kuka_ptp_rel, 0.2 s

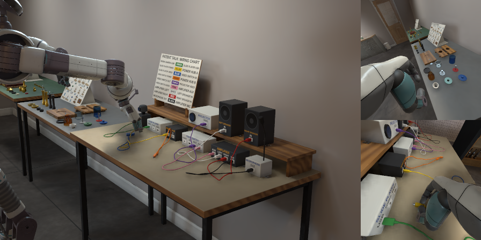R joints 95 9 -110 69 -114 89 -1, 793 -3 829, 36 12 -93, -23 -95 -21, 0, tips 25 44 133, 28 71 136, 9 55 78. L joints 123 79 -120 124 -130 95 -38, 569 513 1036, 25 0 -97, 0 -100 0, 11, tips 24 -36 133, 26 -80 135, 8 -54 93. Torso joints 524. Base. Camera -507 -2199 1571, 57 78 -26, 81 -59 0

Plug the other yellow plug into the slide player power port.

R: PTP_REL {A1 -0.38, A2 -0.39, A3 -0.11, A4 -1.03, A5 -0.18, A6 -0.47, A7 -0.12}
L: PTP_REL {A1 0.01, A2 -0.01, A3 0.01, A4 0.06, A5 0.00, A6 0.06, A7 0.04}
